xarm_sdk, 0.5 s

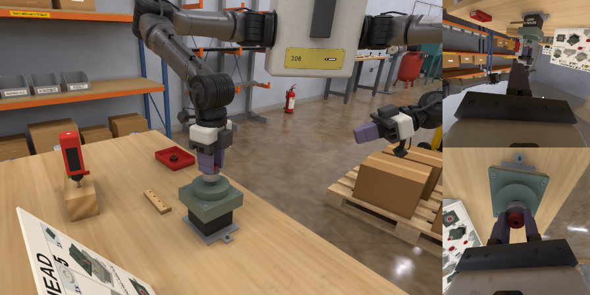R 525 -349 179, 0 0 -100, -83 55 0, 28. L 443 31 231, -4 -91 -42, 100 -4 0, 0. Base. Camera 1073 -328 467, -91 0 -41, -1 100 2
right.set_servo_cartesian([524.7, -348.7, 178.6, -179.8, 0.0, -123.4])
right.set_gripper_position(257)
left.set_servo_cartesian([442.9, 30.7, 230.6, 179.4, 65.2, 87.1])
left.set_gripper_position(0)
base.move(0.0, 0.0, 0.0)

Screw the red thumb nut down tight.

right.set_servo_cartesian([523.8, -348.9, 177.5, -179.8, 0.1, -185.8])
right.set_gripper_position(4)
left.set_servo_cartesian([442.5, 30.4, 230.1, 179.5, 65.2, 87.1])
left.set_gripper_position(2)
base.move(0.1, 0.1, 0.0)
